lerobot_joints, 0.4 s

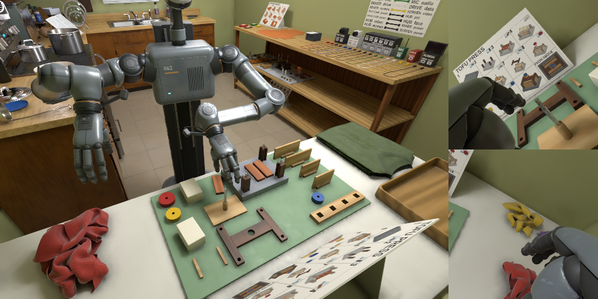R joints 42 79 -18 100 -112 82 -146, 583 -312 254, 1 0 -100, 99 -17 1, 96, tips 17 -13 122, 29 106 123, 6 107 125, -18 107 121. L joints 53 38 -68 113 6 -93 90, 593 34 119, 33 7 -94, -92 -19 -33, 96, tips 17 12 122, 29 -105 124, 6 -107 124, -13 -40 66. Torso joints 619. Camera 1155 -154 672, -76 25 -60, 31 95 0
{"right_j1.pos": 42.4, "right_j2.pos": 78.8, "right_j3.pos": -17.9, "right_j4.pos": 100.0, "right_j5.pos": -112.4, "right_j6.pos": 82.0, "right_j7.pos": -145.5, "right_grip.pos": 100, "right_thumb_x.pos": 16.9, "right_thumb_y.pos": -12.7, "right_thumb_z.pos": 121.9, "right_index_x.pos": 29.1, "right_index_y.pos": 106.0, "right_index_z.pos": 123.5, "right_middle_x.pos": 5.6, "right_middle_y.pos": 107.0, "right_middle_z.pos": 124.6, "right_ring_x.pos": -18.0, "right_ring_y.pos": 106.8, "right_ring_z.pos": 121.1, "left_j1.pos": 53.0, "left_j2.pos": 38.3, "left_j3.pos": -67.7, "left_j4.pos": 113.4, "left_j5.pos": 6.2, "left_j6.pos": -93.0, "left_j7.pos": 90.2, "left_grip.pos": 100, "left_thumb_x.pos": 17.4, "left_thumb_y.pos": 12.4, "left_thumb_z.pos": 121.6, "left_index_x.pos": 28.9, "left_index_y.pos": -104.7, "left_index_z.pos": 123.9, "left_middle_x.pos": 5.6, "left_middle_y.pos": -107.3, "left_middle_z.pos": 124.2, "left_ring_x.pos": -13.1, "left_ring_y.pos": -40.5, "left_ring_z.pos": 66.4, "t1.pos": 618.8}

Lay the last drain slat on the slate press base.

{"right_j1.pos": 42.4, "right_j2.pos": 78.8, "right_j3.pos": -17.9, "right_j4.pos": 100.0, "right_j5.pos": -112.5, "right_j6.pos": 82.0, "right_j7.pos": -145.6, "right_grip.pos": 100, "right_thumb_x.pos": 16.8, "right_thumb_y.pos": -12.7, "right_thumb_z.pos": 121.9, "right_index_x.pos": 29.1, "right_index_y.pos": 105.9, "right_index_z.pos": 123.5, "right_middle_x.pos": 5.6, "right_middle_y.pos": 107.0, "right_middle_z.pos": 124.6, "right_ring_x.pos": -18.0, "right_ring_y.pos": 106.8, "right_ring_z.pos": 121.1, "left_j1.pos": 50.6, "left_j2.pos": 42.9, "left_j3.pos": -62.7, "left_j4.pos": 120.7, "left_j5.pos": 20.2, "left_j6.pos": -88.2, "left_j7.pos": 80.2, "left_grip.pos": 100, "left_thumb_x.pos": 17.2, "left_thumb_y.pos": 12.7, "left_thumb_z.pos": 121.5, "left_index_x.pos": 28.7, "left_index_y.pos": -105.7, "left_index_z.pos": 123.6, "left_middle_x.pos": 5.6, "left_middle_y.pos": -107.3, "left_middle_z.pos": 124.3, "left_ring_x.pos": -13.2, "left_ring_y.pos": -40.5, "left_ring_z.pos": 66.5, "t1.pos": 618.8}
